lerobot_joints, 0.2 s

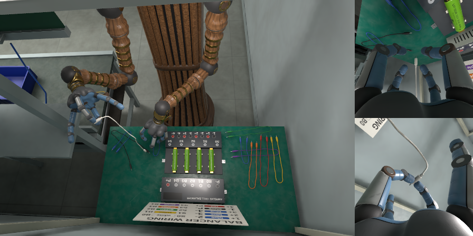R joints 11 9 18 141 66 -79 -24, 626 -245 696, 82 58 0, 5 -7 100, 4, tips 0 -11 162, 118 0 177, 0 13 162, -116 0 177. L joints -64 0 26 108 3 -78 -51, 537 -132 195, 36 -35 -87, 5 94 -35, 60, tips 0 40 179, 40 0 179, 0 -40 179, -40 0 179. Torso joints 623. Base. Camera 927 174 1466, -39 -11 -92, -5 99 -10
{"right_j1.pos": 11.2, "right_j2.pos": 9.0, "right_j3.pos": 17.8, "right_j4.pos": 141.0, "right_j5.pos": 66.1, "right_j6.pos": -79.4, "right_j7.pos": -23.9, "right_grip.pos": 2, "right_thumb_x.pos": 0.0, "right_thumb_y.pos": -11.0, "right_thumb_z.pos": 161.9, "right_index_x.pos": 117.8, "right_index_y.pos": 0.0, "right_index_z.pos": 176.6, "right_middle_x.pos": 0.2, "right_middle_y.pos": 12.9, "right_middle_z.pos": 161.9, "right_ring_x.pos": -116.0, "right_ring_y.pos": 0.0, "right_ring_z.pos": 176.9, "left_j1.pos": -63.8, "left_j2.pos": 0.0, "left_j3.pos": 25.9, "left_j4.pos": 108.0, "left_j5.pos": 3.1, "left_j6.pos": -78.1, "left_j7.pos": -51.2, "left_grip.pos": 31, "left_thumb_x.pos": 0.0, "left_thumb_y.pos": 39.9, "left_thumb_z.pos": 178.9, "left_index_x.pos": 40.0, "left_index_y.pos": 0.1, "left_index_z.pos": 178.5, "left_middle_x.pos": 0.0, "left_middle_y.pos": -40.0, "left_middle_z.pos": 178.5, "left_ring_x.pos": -39.7, "left_ring_y.pos": 0.1, "left_ring_z.pos": 178.5, "t1.pos": 623.0, "forward.pos": 0.0, "left.pos": 0.0, "turn_left.pos": 0.0}

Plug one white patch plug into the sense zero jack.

{"right_j1.pos": 11.2, "right_j2.pos": 9.4, "right_j3.pos": 17.8, "right_j4.pos": 141.1, "right_j5.pos": 66.1, "right_j6.pos": -79.3, "right_j7.pos": -23.6, "right_grip.pos": 0, "right_thumb_x.pos": 0.0, "right_thumb_y.pos": 0.5, "right_thumb_z.pos": 153.0, "right_index_x.pos": 117.7, "right_index_y.pos": 0.0, "right_index_z.pos": 176.7, "right_middle_x.pos": -0.2, "right_middle_y.pos": -5.8, "right_middle_z.pos": 147.1, "right_ring_x.pos": -116.0, "right_ring_y.pos": 0.0, "right_ring_z.pos": 177.0, "left_j1.pos": -63.8, "left_j2.pos": -0.2, "left_j3.pos": 25.9, "left_j4.pos": 108.1, "left_j5.pos": 3.2, "left_j6.pos": -78.0, "left_j7.pos": -51.3, "left_grip.pos": 31, "left_thumb_x.pos": 0.0, "left_thumb_y.pos": 40.0, "left_thumb_z.pos": 178.9, "left_index_x.pos": 40.1, "left_index_y.pos": 0.1, "left_index_z.pos": 178.5, "left_middle_x.pos": 0.0, "left_middle_y.pos": -40.1, "left_middle_z.pos": 178.5, "left_ring_x.pos": -39.8, "left_ring_y.pos": 0.1, "left_ring_z.pos": 178.5, "t1.pos": 623.0, "forward.pos": 0.0, "left.pos": 0.0, "turn_left.pos": 0.0}
